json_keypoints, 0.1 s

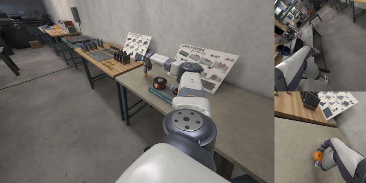R 505 -769 49, 0 0 -100, 56 -83 0, 33, tips 15 21 124, 24 69 125, 6 69 126, -10 40 61, -21 40 55. L 516 366 574, 0 0 -100, -100 0 0, 96, tips 15 12 123, 21 -106 124, 4 -106 125, -13 -107 122, -28 -104 102. Base. Head -55 40. Camera 100 -70 505, 45 -63 -64, -81 -58 0
{"right": {"points": [504.9, -769.5, 169.2, 489.7, -747.6, 49.2, 519.6, -791.4, 49.2], "thumb": [15.5, 21.0, 124.5], "index": [24.0, 68.8, 125.2], "middle": [6.4, 69.3, 125.5], "ring": [-9.6, 39.9, 60.8], "little": [-20.6, 39.5, 55.0]}, "left": {"points": [516.0, 365.9, 693.7, 457.9, 365.9, 573.8, 573.9, 365.9, 573.6], "thumb": [15.0, 12.0, 123.1], "index": [21.1, -105.7, 124.2], "middle": [4.0, -106.2, 125.3], "ring": [-12.5, -106.9, 121.5], "little": [-28.1, -104.4, 102.2]}, "base": [0.0, 0.0, 0.000], "head": [-0.951, 0.691]}

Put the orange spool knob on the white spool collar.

{"right": {"points": [470.0, -751.5, 219.2, 459.0, -735.8, 99.2, 482.3, -765.7, 99.2], "thumb": [15.5, 34.0, 121.5], "index": [22.8, 62.8, 124.2], "middle": [6.3, 61.3, 123.4], "ring": [-9.6, 39.9, 58.6], "little": [-20.7, 39.3, 53.5]}, "left": {"points": [515.0, 366.4, 693.9, 456.9, 366.3, 573.9, 572.9, 366.4, 573.9]}, "base": [0.1, -0.1, 0.000], "head": [-0.950, 0.690]}
